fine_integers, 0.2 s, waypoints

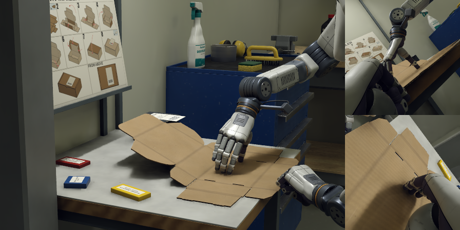R 383 -11 14, 18 2 -98, -1 100 2, 96, tips 15 -13 123, 21 106 124, 4 105 125, -13 107 122, -28 104 102. L 214 80 -9, 61 -48 -63, -49 39 -78, 0, tips 21 -44 80, 17 -48 125, 6 -43 74, -10 -41 66, -22 -39 59. Base. Camera -64 1410 477, 40 -89 -22, -91 -41 1
38272,-1056,1419,-70,29564,282,9600,1482,-1278,12272,2073,10575,12393,389,10507,12498,-1306,10659,12203,-2791,10399,10243,21384,7969,-917,-11093,22807,-10866,0,2116,-4435,8042,1720,-4771,12450,626,-4343,7424,-971,-4066,6593,-2222,-3880,5945,0,0,0

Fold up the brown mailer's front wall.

38305,-1190,263,-264,29652,19,9600,1459,-1181,12312,2072,10536,12455,417,10699,12524,-1303,10656,12207,-2784,10423,10256,24017,7863,2401,-11415,23083,-10359,0,2112,-4370,8046,1700,-4782,12485,594,-4334,7388,-969,-4063,6598,-2187,-3874,5993,-1,13,1
